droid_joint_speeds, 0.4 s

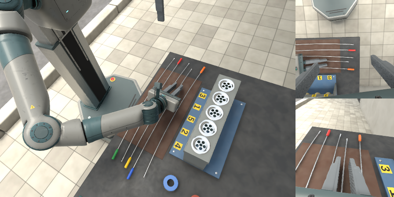R joints 50 45 -76 91 123 -34 105, 611 -82 32, 15 87 -47, 99 -17 1, 20. L joints 101 24 -83 110 103 -97 87, 521 56 333, 0 0 -100, 0 100 0, 128. Torso joints 748. Camera 759 -569 755, -30 45 -84, 91 38 -12

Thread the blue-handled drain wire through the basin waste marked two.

[-0.01, -0.01, 0.01, -0.02, 0.02, -0.02, -0.02, 0.84, 0.00, 0.01, 0.00, 0.01, 0.00, 0.00, 0.00, 0.00, 0.000]
